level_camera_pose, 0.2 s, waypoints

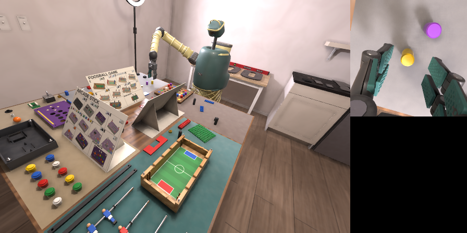R -179 584 1583, 0 100 -1, -87 1 49, 56. Base. Camera 667, 7 56 82, 99 -13 0
R455646646500600499413501549056 B500500500

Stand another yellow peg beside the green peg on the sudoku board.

R455647646500600499413501549042
